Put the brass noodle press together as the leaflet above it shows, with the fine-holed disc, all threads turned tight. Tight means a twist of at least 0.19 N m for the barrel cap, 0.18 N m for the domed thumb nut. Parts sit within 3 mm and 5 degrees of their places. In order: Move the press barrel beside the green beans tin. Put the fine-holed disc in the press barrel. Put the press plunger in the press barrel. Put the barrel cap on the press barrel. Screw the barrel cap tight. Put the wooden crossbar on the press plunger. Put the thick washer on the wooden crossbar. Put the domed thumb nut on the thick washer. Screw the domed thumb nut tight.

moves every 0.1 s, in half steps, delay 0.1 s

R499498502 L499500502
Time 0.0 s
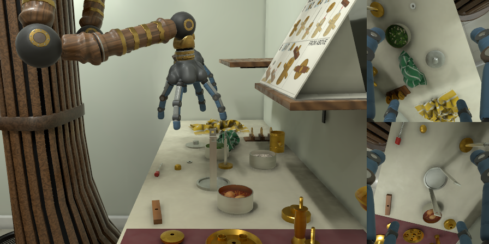C511 R505548523507600507591496459195t500390679i609500679m500609679r391500679e408492470 L507539621505600497403504476195t500610679i610500679m500390679r390500679e413485576

Le495508514
Le488518534
Le485524547
Le486524549
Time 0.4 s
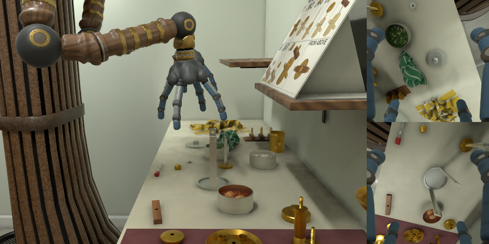C511 R505548523507600507591496459195t500390679i609500679m500609679r391500679e408492471 L508539621505600497403504476195t500610679i610500679m500390679r390500679e411488582

Le488522549
Le490520548
Le492518548
Le491518546
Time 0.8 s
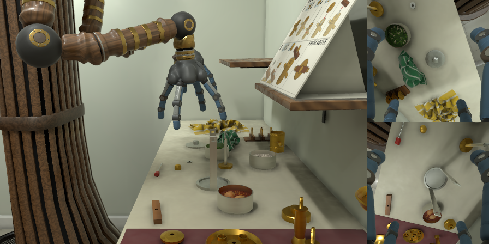C511 R505548523507600507591496459195t500390679i609500679m500609679r391500679e408492471 L507539621505600497403504476195t500610679i610500679m500390679r390500679e408492592

Le493516545
Le495514545
Le497512542
Le498512540
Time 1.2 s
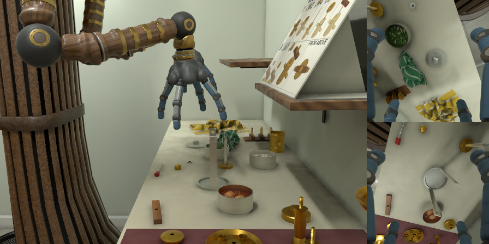C511 R505548523507600507591496459195t500390679i609500679m500609679r391500679e408492471 L507539622505600497403504476195t500610679i610500679m500390679r390500679e406495601

Le498510538
Le499510537
Le499508535
Le500508533
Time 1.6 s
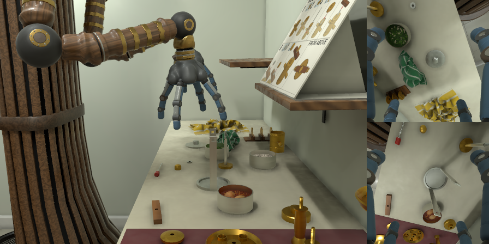C511 R505548523507600507591496459195t500390679i609500679m500609679r391500679e408492471 L507539622505600497403504476195t500610679i610500679m500390679r390500679e405497608

Le500508533
Le502506531
L498498501e501504529
Le501504529
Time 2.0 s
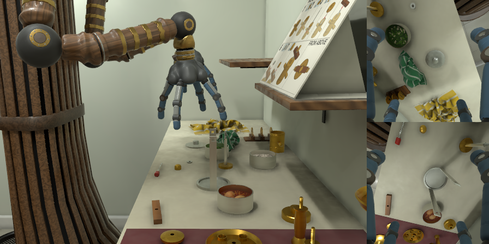C511 R505548524507600507591496459195t500390679i609500679m500609679r391500679e408492471 L507539622505600497403504476195t500610679i610500679m500390679r390500679e405498615

Le503506528
Le503504526
hold
hold
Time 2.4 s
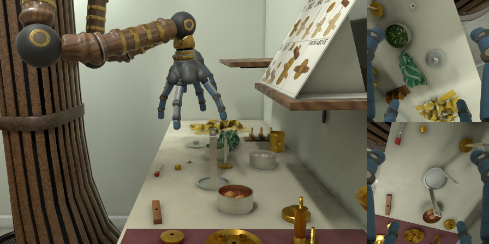C511 R505548524507600507591496459195t500390679i609500679m500609679r391500679e408492471 L507539622505600497403504476195t500610679i610500679m500390679r390500679e404499619

hold
R498496494499500498500 L504502501499498498500t500494500i494500500m500506500r506500500
R500494485497500497500 L513508503497496495500t500489500i489500500m500511500r511500500
R506494469495500495500 L523516502496494491500t500489500i488500500m500512500r512500500
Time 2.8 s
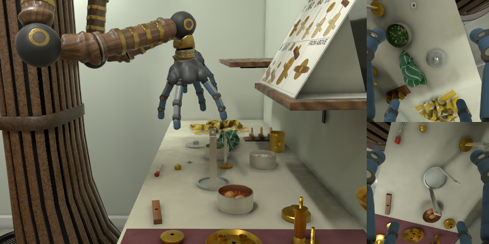C511 R505548522509599506591495459195t500390679i609500679m500609679r391500679e408492470 L509540622506600496404505474188t500604679i604500679m500396679r396500679e405499619

R510494452494502493500 L530522505495492489500t500491500i489500500m500511500r511500500
R515498430493502489500e485482458 L538528504494490485500t500494500i489500500m500511500r511500500
R518504412490502486500e480476447 L547532504491488482500t500495500i489500500m500511500r511500500
R519510400490502484500e472474449 L547534504491488482500t500495500i489500500m500511500r511500500
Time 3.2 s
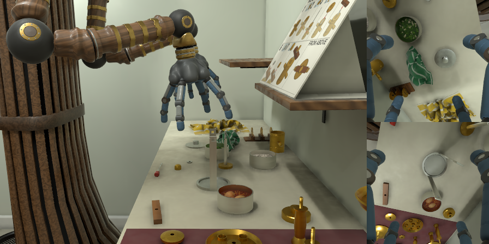C511 R509548507516599500590485458195t500390679i609500679m500609679r391500679e405488462 L518546622517598492407513466164t500594679i590500679m500410679r410500679e405499619

R520514395490502484500e467474455 L547534506491488482500t500493500i489500500m500511500r511500500
R518516396490502484500e468474459 L547534506491486480500t500492500i489500500m500511500r511500500
R518520396490502484500e470474463 L550534508489486480500t500491500i488500500m500512500r512500500
R516524396488502485500e471478468 L550534508489488482500t500491500i488500500m500512500r512500500
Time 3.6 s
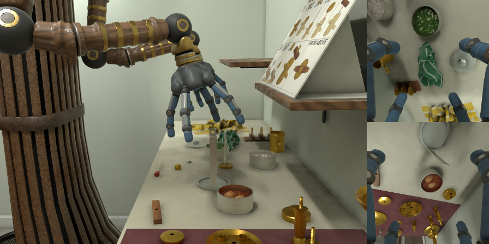C511 R514552483527596492587472458195t500390679i609500679m500609679r391500679e398482452 L530554623530595487413522456141t500584679i576500679m500424679r424500679e406499619

R515526401488502485500e475480476 L550532510489488482500t500491500i488500500m500512500r512500500
R514524410488502487500e478484481 L552532507489488482500t500491500i488500500m500512500r512500500
R511518425489502488500e484488486 L552532507488488485500t500491500i488500500m500512500r512500500
R507512447492500492500 L552532507488488485500t500491500i489500500m500511500r511500500
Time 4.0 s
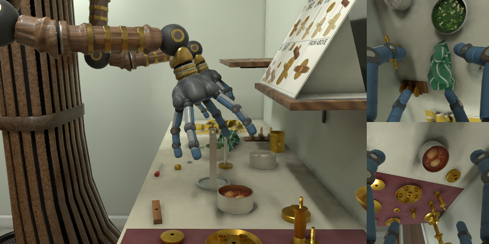C511 R518557462536592484583461460195t500390679i609500679m500609679r391500679e393479447 L542561624542589483420527446116t500573679i562500679m500438679r438500679e410499620

R505506470495500495500 L553530507487488483500t500489500i495500500m500505500r505500500
R500502485 L553532507488490485500t500488500i496500500m500504500r504500500
L555530506488490485500t500488500
R499498502499500498500 L557530504485488483500t500493498i486500497m500513497r513500497
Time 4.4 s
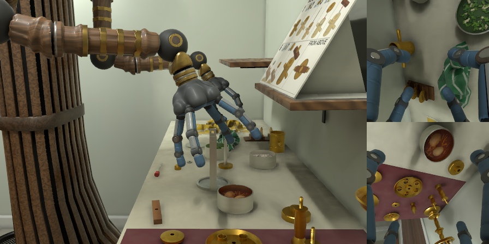C511 R519558458538591482582458461195t500390679i609500679m500609679r391500679e392478447 L555568625553582479428530437095t500559679i556500679m500444679r444500679e415500624

L556532502485488483500t500498500i499500500m500501500r501500500
L556530500488490487500t500498500
L553530497491492488500
L548528494491496490500
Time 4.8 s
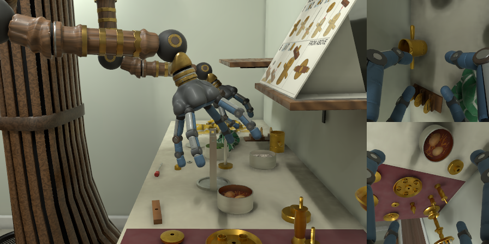C511 R519558458538591482582458461195t500390679i609500679m500609679r391500679e392478447 L568574624562575476436531429089t500555679i554500679m500446679r446500679e423501629

L542526493494498493500
L534518495497498497500
L523514494
L513508495
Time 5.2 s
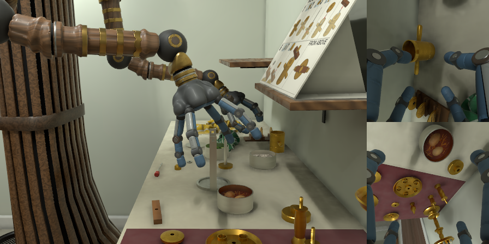C511 R519558458538591482582458461195t500390679i609500679m500609679r391500679e392478447 L576579623565572475438530427089t500554679i554500679m500446679r446500679e430500633

L508504498
hold
hold
hold
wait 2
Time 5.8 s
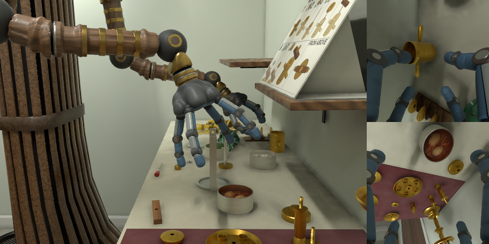C511 R519558458538591482582458461195t500390679i609500679m500609679r391500679e392478447 L578580622565572475438530427089t500554679i554500679m500446679r446500679e432500634

R497496505 L497498503
hold
hold
hold
L508502498
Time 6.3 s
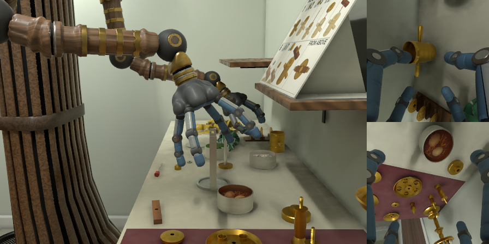C511 R519558458538591482582458461195t500390679i609500679m500609679r391500679e391478447 L577580622565572475438530427089t500554679i554500679m500446679r446500679e432500633

L517508494499502498500
L530514490
L542520487500502500500
L549526483
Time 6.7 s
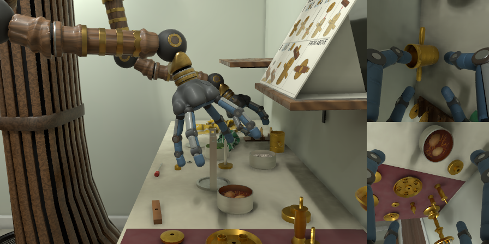C511 R519558458538591482582458461195t500390679i609500679m500609679r391500679e392478447 L584583620565572474438531428089t500554679i554500679m500446679r446500679e440499637

L553530480500502500500
L553532480
L549530483
L538524486
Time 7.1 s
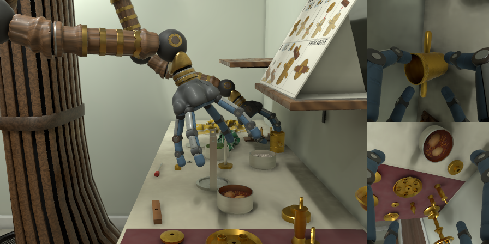C511 R519558458538591482582458461195t500390679i609500679m500609679r391500679e391478447 L596591615565572474437531429089t500554679i554500679m500445679r446500679e457494641

L525516491
L513510495
L506502498
L500498500
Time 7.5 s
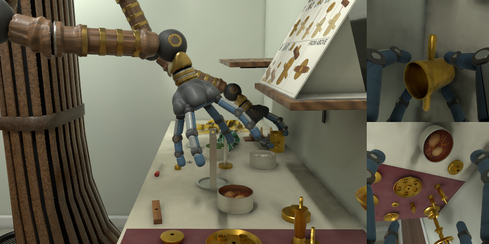C511 R519558458538591482582458461195t500390679i609500679m500609679r391500679e391478447 L600593613565572474437531429089t500554679i555500679m500445679r446500679e464492642

hold
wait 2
Lt500495500i494500500m500506500r506500500
Lt500489500i488500500m500512500r512500500
Lt500488500i487500500m500513500r508500500
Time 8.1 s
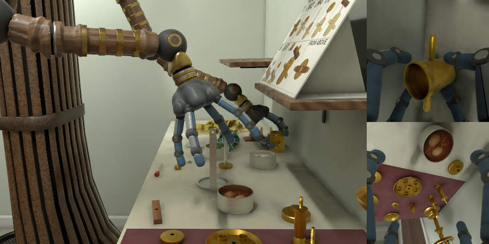C511 R519558458538591482582458461195t500390679i609500679m500609679r391500679e391478447 L600593613565572474437531429080t500550679i551500679m500450679r448500680e464492642

Lt500488500i499500499m500513499r499500499
Lt500498500i495500498m500501499r505500498
Lt500493496i481500493m500511495r519501494
Lt500485492i468500488m500524489r532501489
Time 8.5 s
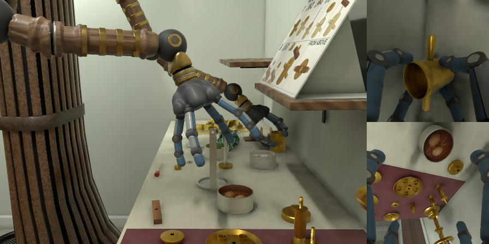C511 R519558458538591482582458461195t500390679i609500679m500609679r391500679e391478447 L600593613564572474437531429065t500542679i549500679m500458678r450499679e464492642

Lt500478490i461500483m500533484r539501484
Li466498485
Lr535503484
Li470496487m502530486r533504485
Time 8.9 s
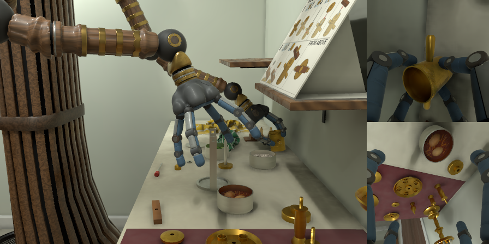C511 R519558458538591482582458461195t500390679i609500679m500609679r391500679e391478447 L600593614564572475437531429061t500541677i543503677m499460677r455497678e464492642

Li470495487r532505486
Lt500480491r532506486
hold
hold
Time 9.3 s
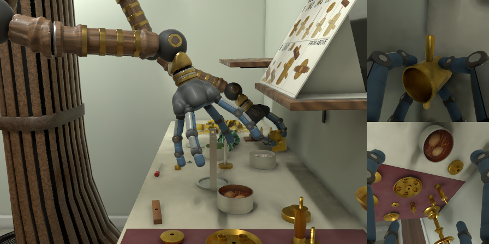C511 R519558458538591482582458461195t500390679i609500679m500609679r391500679e391478447 L601593613565572474437531429061t500541677i543502677m499460677r456497678e464492641

Li471493487r531507486e505500486
hold
Le504500482
Lt500479490m502531485r529508486
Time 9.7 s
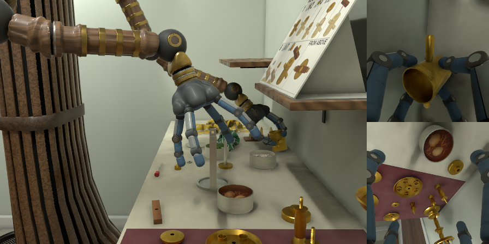C511 R519558458538591482582458461195t500390679i609500679m500609679r391500679e391478447 L601592613565572474437531429061t500541677i542502677m499460677r457497678e464492639

Le504500482
Li472492488r529508487e505500480
L494506502
Le506498484
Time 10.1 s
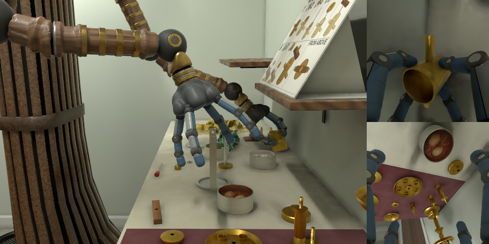C511 R519558458538591482582458461195t500390679i609500679m500609679r391500679e391478447 L601592613565571474437531429061t500540677i542501677m499460677r458498678e463492636

hold
Lm504531485r528509487e504500482
L492502502
L488498503
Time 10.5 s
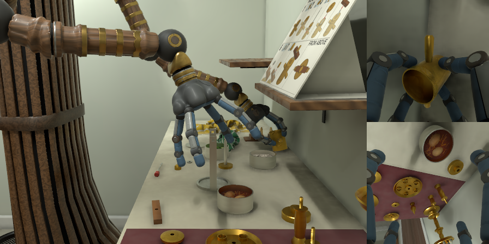C511 R519558458538591482582458461195t500390679i609500679m500609679r391500679e391478447 L601592613565571474437531429061t500540677i542501677m498460677r458498678e463493632

L479488508
L465478509i473491489m505531485r529509487
L447462510499504498500
L429452512499508498500i475492489m508531485
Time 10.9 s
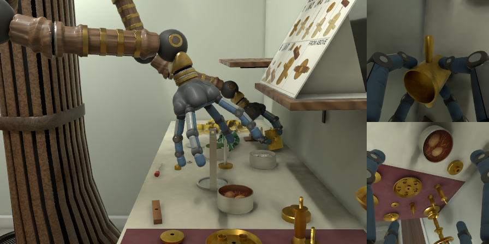C511 R519558458538591482582458461195t500390679i609500679m500609679r391500679e391478447 L593589615564572473436531429061t500541677i540500677m496460677r457500678e452497633

L408446514500510500500
L399448510498512501500
L394456507498516501500m510531484r530507486
L391462504500516500500
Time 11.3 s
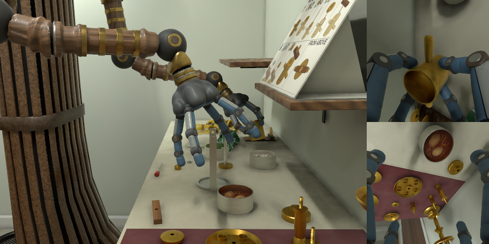C511 R519558458538591482582458461195t500390679i609500679m500609679r391500679e391478447 L571578617561573468429530436061t500541677i540500677m496460677r457500678e428501633

L389470502499516498500
L386476499498518499500
L384484497500518500500
L384490497500516500500m511531484
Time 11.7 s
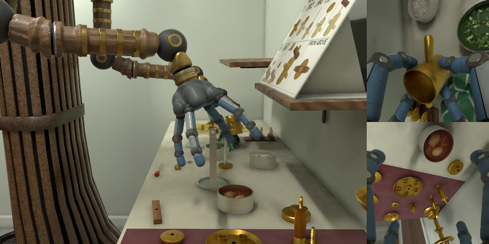C511 R519558458538591482582458461195t500390679i609500679m500609679r391500679e391478447 L546573616556573461422530445061t500541677i540500677m496460677r457500678e406500632

L383498495498516501500
L385506495498518501500
L384516493498518501500
L386522493498518499500t499478490i476492490m512531484
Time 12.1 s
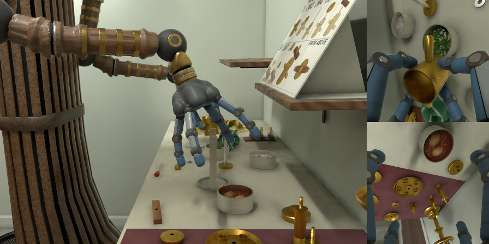C511 R519558458538591482582458461195t500390679i609500679m500609679r391500679e392478447 L521575614550573454416530455061t500541677i540500677m497460677r457500678e386495632

L393526493498518499500
L399530493498518499500
L412532494498514499500
L426532495498512499500
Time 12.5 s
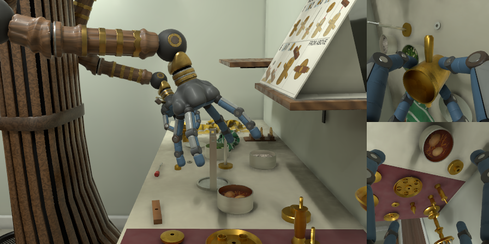C511 R519558458538591482582458461195t500390679i609500679m500609679r391500679e392478447 L499582612545572447411531465061t500541677i541500677m498460677r457500678e373490634

L447526495498510501500
L464520497t499478490m513531484
L479512499500502500500
L488508501
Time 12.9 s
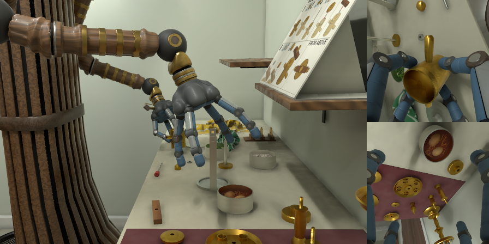C511 R519558458538591482582458461195t500390679i609500679m500609679r391500679e392478447 L490587611543572445410530469061t500541677i541500678m498460677r457499678e369488635

hold
hold
hold
L499498502502500501500
L498500501507500502500
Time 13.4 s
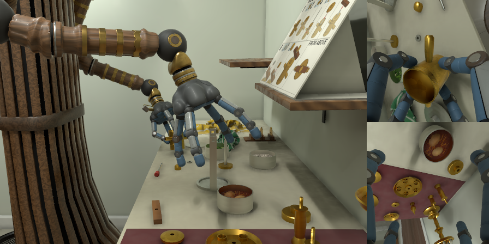C511 R519558458538591482582458461195t500390679i609500679m500609679r391500679e392478447 L490588611543572445410530470061t500541677i541500678m498460677r457499678e369488635

L498502501513500503500
L496502499516500506500
L496502501518500506500t499478490i475491489m513531484r528508487
L498504501518500506500
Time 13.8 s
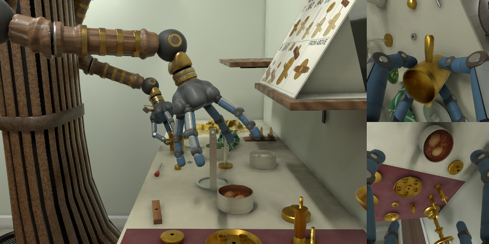C511 R519558458538591482582458461195t500390679i609500679m500609679r391500679e392478447 L490589611540579453409530473061t500541677i541500678m499460677r458499678e369488634

L498506501518500506500
L500504500516500504500
L498504501511500503500
L499506502
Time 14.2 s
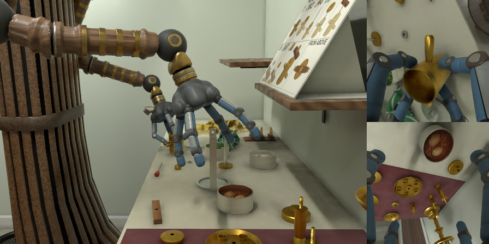C511 R519558458538591482582458461195t500390679i609500679m500609679r391500679e392478447 L490591611537586464407530477061t500541677i541500678m499460677r458499678e369488632

L499504502
L497502503500500500500t499478489m514532483
hold
hold
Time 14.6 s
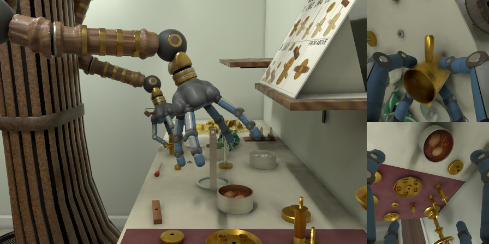C511 R519558458538591482582458461195t500390679i609500679m500609679r391500679e392478447 L490593611536586465407530477061t500541677i541501678m499460677r458499677e370488632

hold
L499498502t499488496i487496496m504517494r514504495
Lt500501500i499500500m500501500r500500501
Li501500500m500499500r499500500
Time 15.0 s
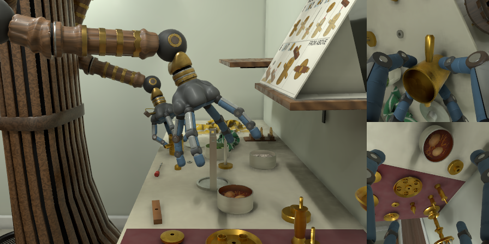C511 R519558458538591482582458461195t500390679i609500679m500609679r391500679e392478447 L490593611536586465407530477062t500541678i542501678m499460678r458499678e370489632

Lt500501500i501499500m500499500r498500500
Lt500501499i501499499m501499499r498501499
Lt500502499i501499499m501498499r498501499
Lt500510500i509499499m501489500r491501500
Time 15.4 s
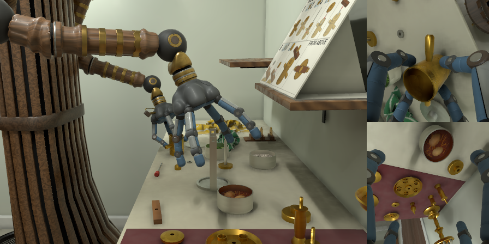C511 R519558458538591482582458461195t500390679i609500679m500609679r391500679e392478447 L490593611536586465407530477067t500544677i545501678m499457677r455499677e370488632

Lt500511502i513499500m501485501r490500501
Lm500489501
Lt500504501i505500501m500495501r495500501
Li500500501
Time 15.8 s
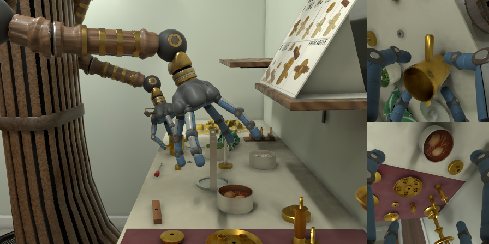C511 R519558458538591482582458461195t500390679i609500679m500609679r391500679e392478447 L490593611536586465407530477091t500555679i557500679m500444679r445500679e370488632

Lt500501500
Lt500501500
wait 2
L498498501
L498490501
L499478502
L499466502
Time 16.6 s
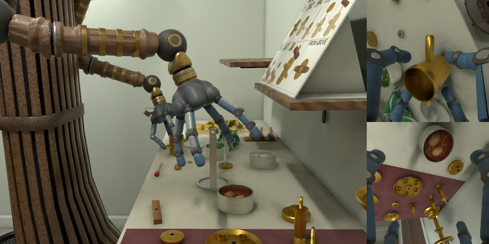C511 R519558458538591482582458461195t500390679i609500679m500609679r391500679e392478447 L489591611536586465407530477092t500556679i556500679m500444679r445500679e369488631

L499456502
L501446502
L499436502
L498440501
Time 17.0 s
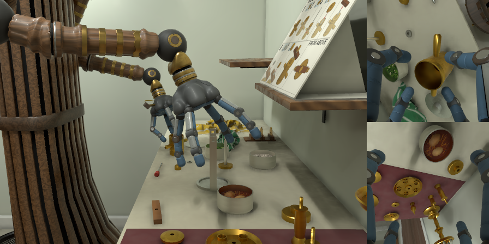C511 R519558458538591482582458461195t500390679i609500679m500609679r391500679e392478447 L490581611536586465407530477092t500556679i556500679m500444679r445500679e365486631

L498452501
L499470502
L499486502
hold
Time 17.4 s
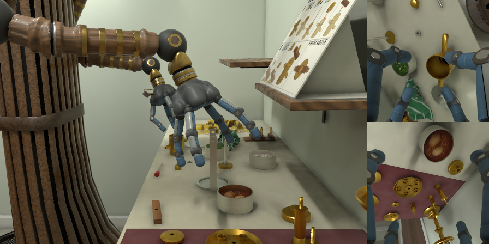C511 R519558458538591482582458461195t500390679i609500679m500609679r391500679e392478447 L489572611536586465407530477092t500556679i556500679m500444679r445500679e363485631

hold
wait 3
R499496502e499506496 L499498502e498506499
Re498510494 Le498512499
Re498514494 Le496516499
